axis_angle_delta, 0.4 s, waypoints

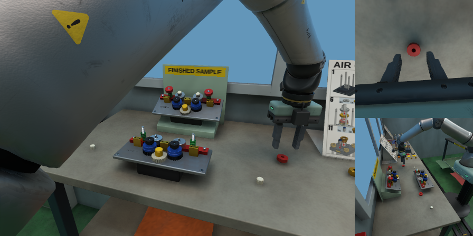R 639 -277 59, 0 0 -100, 26 -97 0, 44. Base. Camera 92 -137 345, 87 29 -39, 31 -95 -1

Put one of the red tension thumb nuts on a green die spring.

position: 0.0 0.0 -4.2; rotation: 0.00 0.00 -1.00 10.9
base: 0.0 0.0 0.0
